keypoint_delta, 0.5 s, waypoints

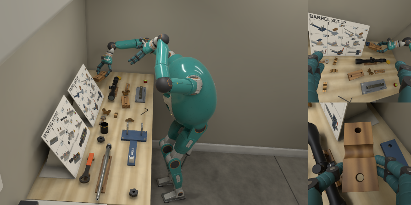R -332 1061 2228, -24 82 -52, -90 1 44, 50, tips 0 -34 145, 12 33 147, -12 33 147. L -70 724 1845, -72 59 37, 22 -32 92, 126, tips 0 75 145, 12 -74 147, -12 -74 147. Base. Camera 1186, 4 50 86, 100 -7 0

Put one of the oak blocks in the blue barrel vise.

R572467331427498519480498543t500525493i500480496m500480496 L500500500 B500500500
